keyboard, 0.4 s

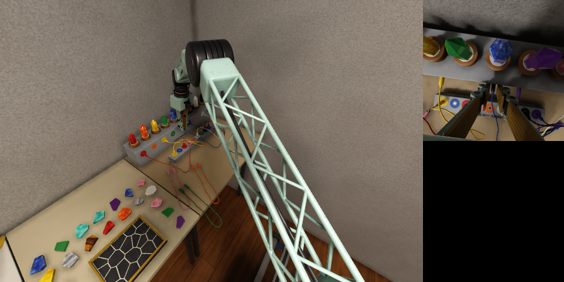R -193 669 952, -8 100 6, 59 0 81, 22. Base. Head -2 40. Camera 774, 0 64 77, 100 0 0

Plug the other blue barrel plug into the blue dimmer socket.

> d5 r29 s3
